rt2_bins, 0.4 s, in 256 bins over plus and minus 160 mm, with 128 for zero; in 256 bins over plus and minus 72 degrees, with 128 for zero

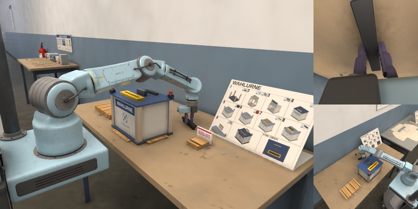R 760 76 830, 0 -1 -100, -95 32 -1, 21. Camera -97 -738 1297, 58 76 -31, 80 -60 1

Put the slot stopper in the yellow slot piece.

0 128 128 134 128 128 128 255
